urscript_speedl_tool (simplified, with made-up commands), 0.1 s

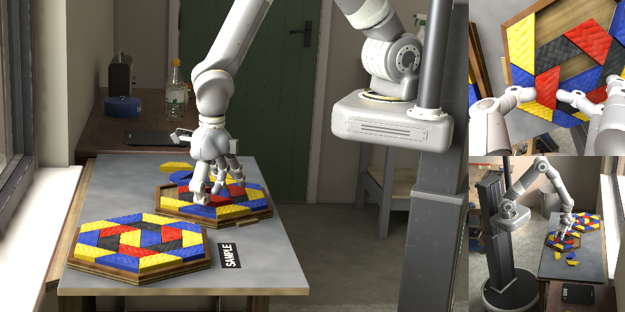R -29 574 1621, 2 100 5, 41 -5 91, 33, tips 0 -30 158, 30 114 166, 0 27 160, -30 114 166. Base. Camera 1465, 1 28 96, 100 -5 0

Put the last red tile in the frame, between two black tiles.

speedl(in_tool([-0.001, -0.012, 0.014, 0.00, 0.00, 0.00]), a=5)
rq_move(224)
set_thumb([0.000, 0.000, 0.000])
set_index([0.000, 0.000, 0.000])
set_middle([0.000, 0.000, 0.000])
set_ring([0.000, 0.000, 0.000])
set_base([0.000, 0.000, 0.00])
